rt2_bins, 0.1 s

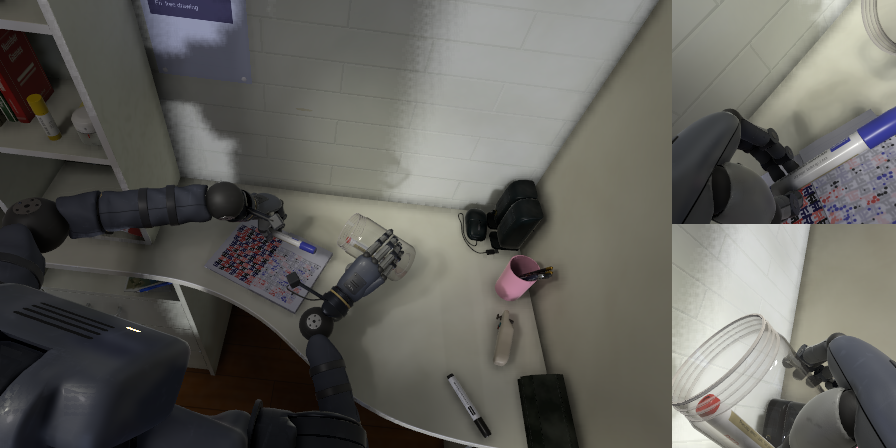R 558 -322 136, 85 -43 -30, 9 -44 90, 93, tips 14 -10 124, 21 101 126, 4 96 126, -13 95 122, -27 95 107. L 586 -78 116, -5 -9 -99, -92 39 1, 12, tips 15 -34 124, 23 -60 125, 6 -61 125, -10 -42 56, -22 -41 51. Camera -19 -201 957, 61 -2 -79, 8 -99 9

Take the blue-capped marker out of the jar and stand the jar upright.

0 134 123 128 141 123 129 47 128 128 128 128 128 128 128 128 128 128 128 128 128 128 128 127 129 128 129 128 130 255 128 128 128 128 128 128 128 128 128 128 128 128 128 128 128
